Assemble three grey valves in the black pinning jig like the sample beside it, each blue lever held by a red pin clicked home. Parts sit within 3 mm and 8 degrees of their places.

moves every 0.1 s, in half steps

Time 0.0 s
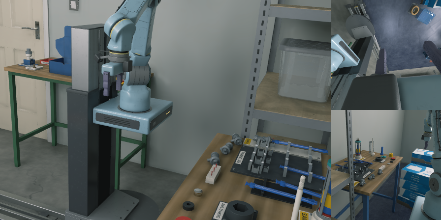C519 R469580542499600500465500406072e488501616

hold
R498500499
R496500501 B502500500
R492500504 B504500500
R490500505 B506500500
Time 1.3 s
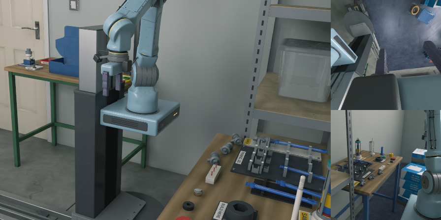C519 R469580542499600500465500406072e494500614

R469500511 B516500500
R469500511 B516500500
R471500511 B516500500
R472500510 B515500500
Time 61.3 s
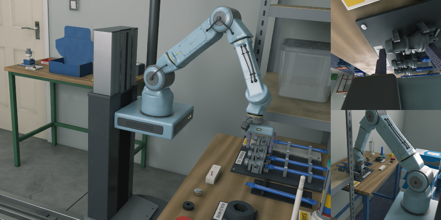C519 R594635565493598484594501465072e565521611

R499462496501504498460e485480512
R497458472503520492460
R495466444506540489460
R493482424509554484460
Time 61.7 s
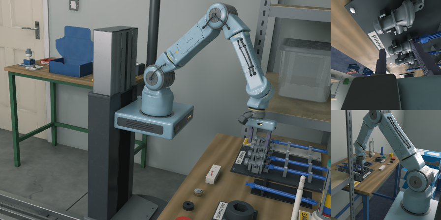C519 R594627556497599488584496446045e561518610

R494494416508560482466
R493500413506562481500
R493502413507562479500
R492500409509562480500
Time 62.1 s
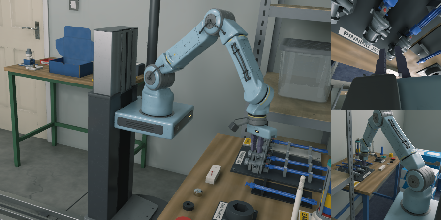C519 R592626537507599493548490413018e557523597

R492500409508562482500
R493500411506562481500
R493500411507562479500e492540455
R493500411509562480500e494542456
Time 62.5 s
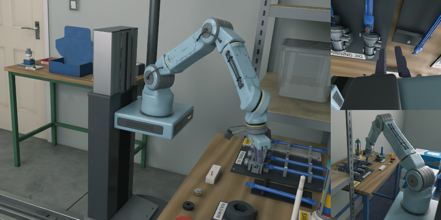C519 R590626518519598492502492400018e554532586

R494500410509562480500e494546456
R491502413506558481500
R493508424505550485500
R497516446503532491500
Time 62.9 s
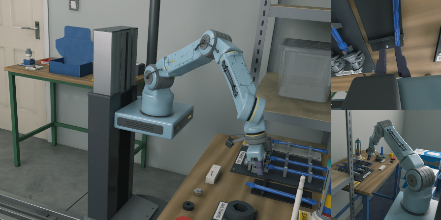C519 R588627500527595488461499408018e553542577

R496524467501514496500
R498516487501504498500
hold
R500500500
hold
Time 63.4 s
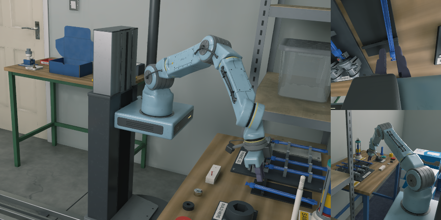C519 R588630497528595487458500409018e552547574

R500502500498500499500
R496510501497500497500
R492520499496500492500
R492526497
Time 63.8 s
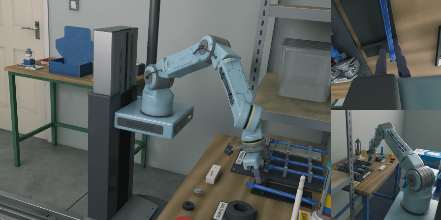C519 R587632497531594486458500409018e551546573

R499526497499500496500
R504522499499500497500
R503516497498500499496
R504508495
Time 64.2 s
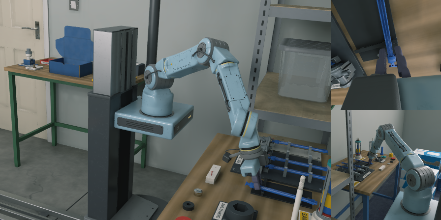C519 R587637496532593485458500409016e550548572

R500504494
hold
hold
R500500500500500500493
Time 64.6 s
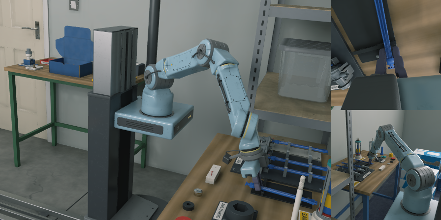C519 R587638496532593485458500409014e550549571

hold
hold
hold
hold
hold
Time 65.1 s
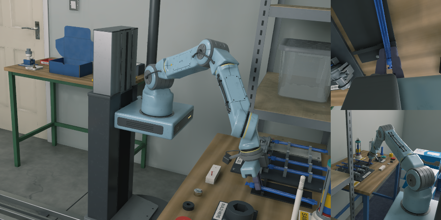C519 R587638496532593485458500409010e550549571

R500480500
R503460505
R516452528
R534460556502498501500
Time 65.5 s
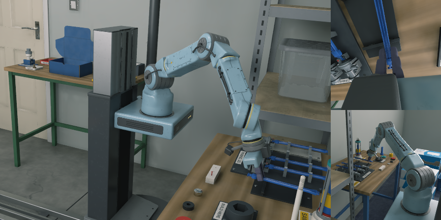C519 R590630500533593485458500409010e550544574

R551472580
R557490595500496500500
R563500603500496500500
R563500603500496500500e536466563
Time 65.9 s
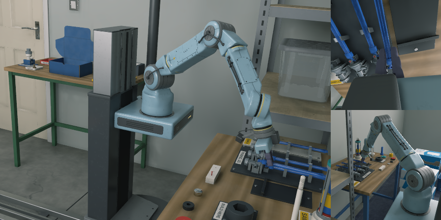C519 R603628521533593486460500408010e557534586

R561500602500496500500e536470563
R559500602502496501500e533474559
R561500602502496501500e533480559
R563502603500496500500
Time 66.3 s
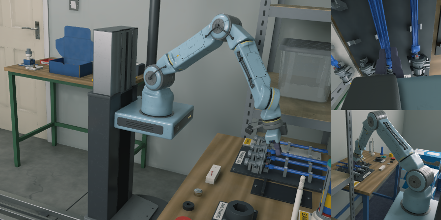C519 R617628543534593487463500407010e564528600

R557502595500496500500
R550504584500496500500
R534514556
R518522529
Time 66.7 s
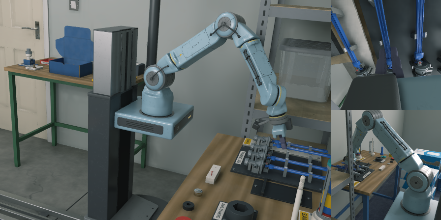C519 R626630558534593487465500406010e570526610

R507516511
hold
hold
hold
R501508498
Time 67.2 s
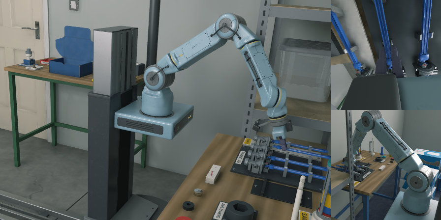C519 R627631559534593488465500406010e571527610

R500518500
R500522500
R500516500500500500510
R500510500
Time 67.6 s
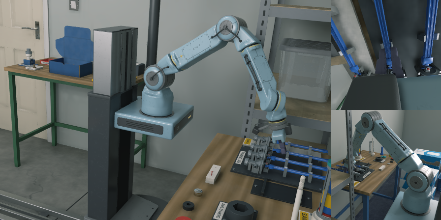C519 R627635559534593488465500406010e572529608

R498502499
R491500503
R485500506
R483500507500500500492
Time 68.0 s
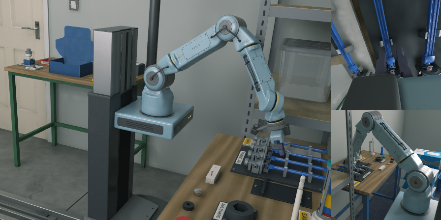C519 R625635560534593488465500406020e570528608

R488500504
R492500504
hold
R503500499
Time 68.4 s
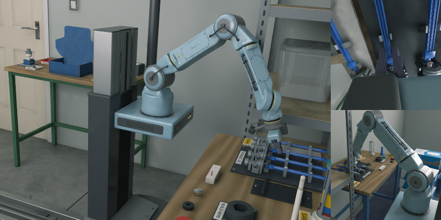C519 R623635561534593488465500406012e569527607

R505500497500500500505
R504500501
R503502505
hold
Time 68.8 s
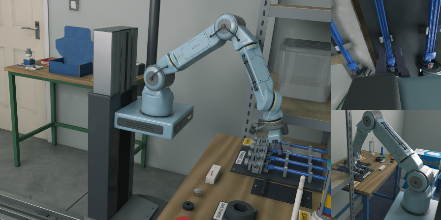C519 R624635561534593488465500406017e570528608

hold
hold
R500480500
R495460496500500500495
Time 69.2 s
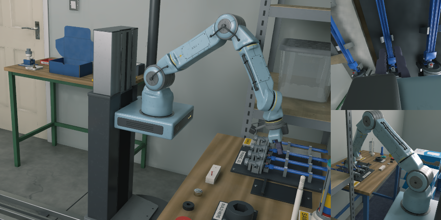C519 R624634561534593488465500406017e569527609

R473456480501500503500
R444464458
R423478441501500504500e463482473
R411492433503500505500e464492463
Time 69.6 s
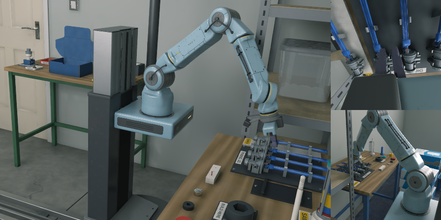C519 R613626553532594488465500406012e563522607

R406500429502500507500e458498455
R402502428502500507500e455500451
R403500430503500505500e458502455
R406500429503500505500e460506455
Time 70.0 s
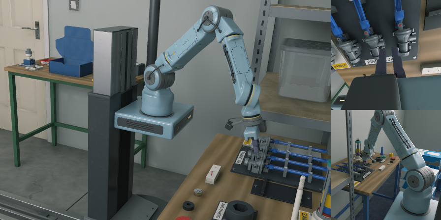C519 R592626538528596490465500406012e553521597

R407502429502500507500
R404500428502500507500
R405500431503500505500
R407502431503500505500
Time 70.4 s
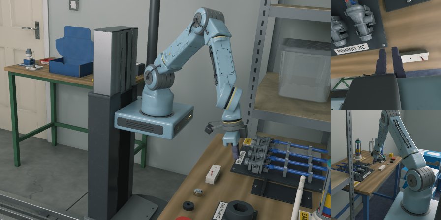C519 R571626523523597492465500406012e544524587

R411502433502500507500
R422504443
R447512462
R471520478499502502500
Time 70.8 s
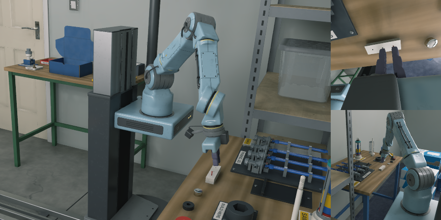C519 R554628511520598493465500406012e536528579

R490514492
R499504497
hold
hold
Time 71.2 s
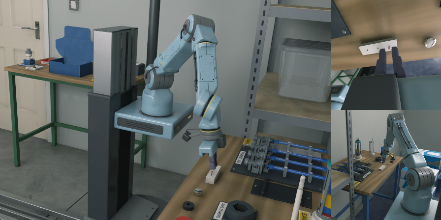C519 R553630509519598492465500407012e536530577

hold
hold
R500512500
R500522500
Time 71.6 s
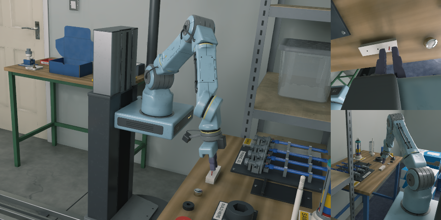C519 R553631510519598492464500407012e536530577

R498524499
R498518499
R499510497
R498504493
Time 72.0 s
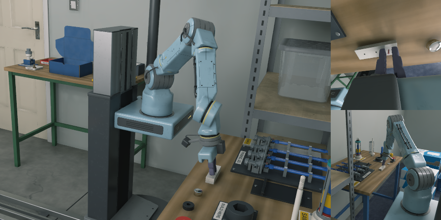C519 R552634509519598492465500406012e536532575

hold
hold
hold
R500500500500500500488
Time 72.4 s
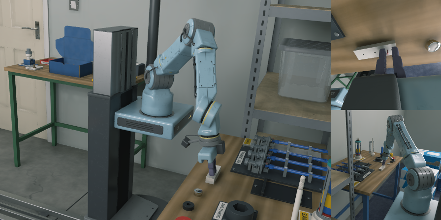C519 R552635508519598492465500406012e536533575

hold
hold
hold
hold
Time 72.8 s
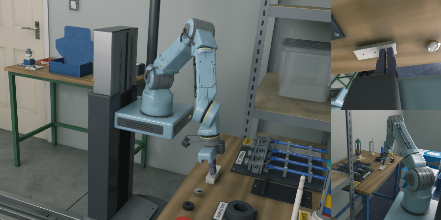C519 R552634508519598492465500406003e536533575

hold
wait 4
R500490500
R500478500
R501462503
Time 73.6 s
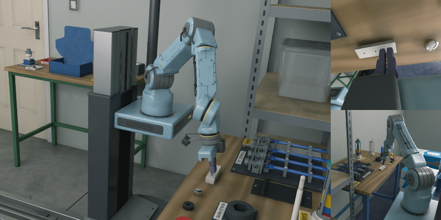C519 R552632509519598492464500407003e536532576

R508452507
R534462530
R562478554e538472544
R579490568e547476549
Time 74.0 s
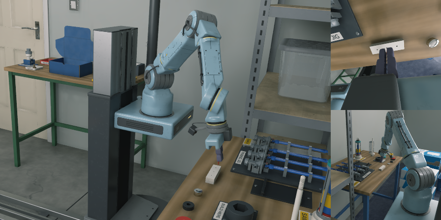C519 R560624515519598492465500406003e540525583

R581496569e545480549
R582498571e543484548
R583498574e543486548
R583500574e543490548
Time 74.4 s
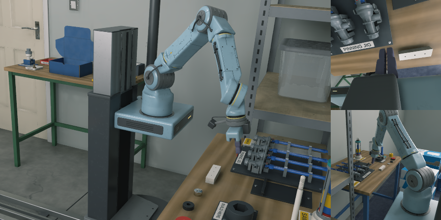C519 R578624530519598492464500407003e550521594

R584500572e545492549
R582500571e544496550
R580498571
R580498571
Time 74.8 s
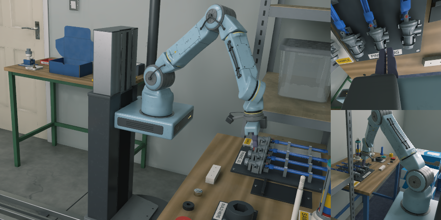C519 R596624546520598492464500407003e559520605

R582500571502498501500
R574504564
R564506555
R544512538
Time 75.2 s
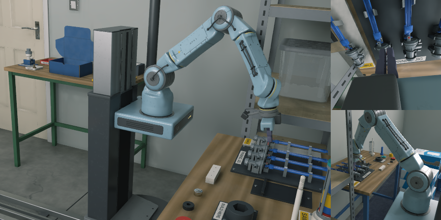C519 R613624560519598493465500406003e567521615

R523516520
R510512508
hold
hold
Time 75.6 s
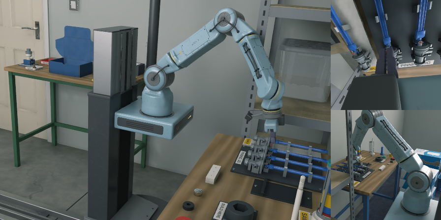C519 R616626563519598493465500406003e570523616

R500500500
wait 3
R498502499497500501500
R496506499
R498508499
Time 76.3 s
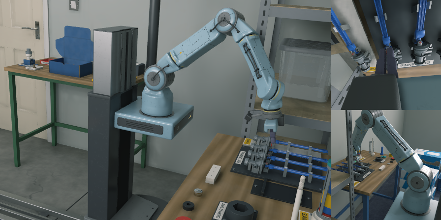C519 R616627563519598492465499406003e570523616

R498508499
R500508500
R500508500
hold
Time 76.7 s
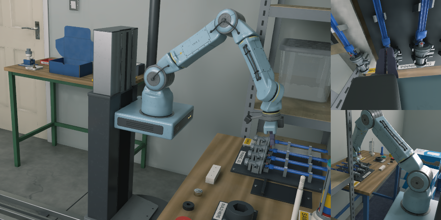C519 R616629563519598492465499406003e571524615

hold
R500500500
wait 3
R503500499
R503506499
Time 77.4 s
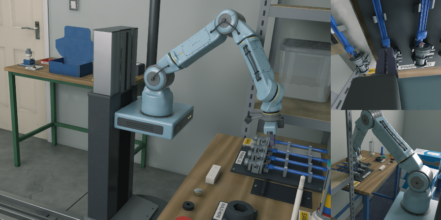C519 R616629562519598492465499406003e571524615

R500512500
R498514499
R498516499
R500512500
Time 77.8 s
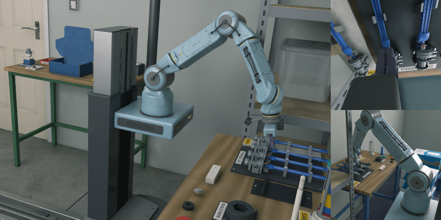C519 R616631562519598492465499406003e571525614

hold
hold
R500502500500500500510
R500500500500500500507
R499498502
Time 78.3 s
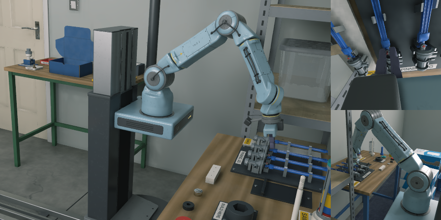C519 R616631562519598492465499406013e571525614

hold
R501490503
R500484500
R498486493
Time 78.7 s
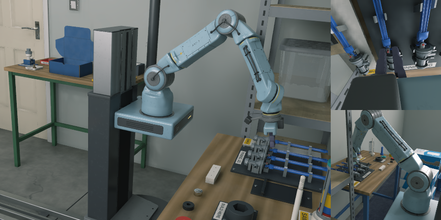C519 R616629563519598492465499406013e571524615

R496496488
R497508491
R499516497
R500518500
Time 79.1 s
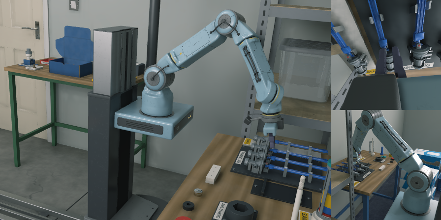C519 R615630561519598492465499406013e570525614

R500522500
R500528500
R500530500
R498524499
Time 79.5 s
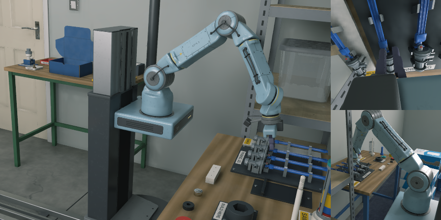C519 R615632561520598492465499406013e571526613

hold
hold
R500506500
R496484499499502502540
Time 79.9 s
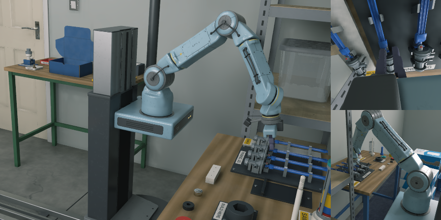C519 R615631561519598492465499406013e571526613

R481454494497502501540e483472520
R462428487500500500540e466456520
R447428482500498500540
R441440481500500500534
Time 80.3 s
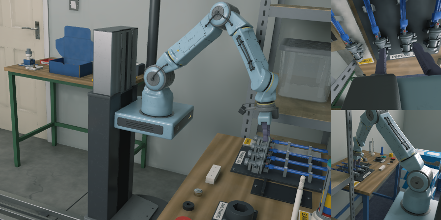C519 R606618558519598491465498406059e564518616

R450456486
R468474489
R487490496
R496496499
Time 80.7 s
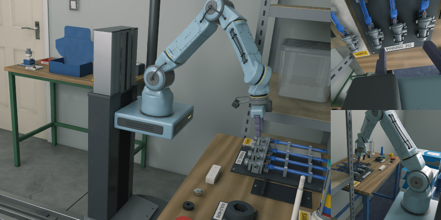C519 R600612557519598492465499406072e558513617

hold
hold
hold
hold
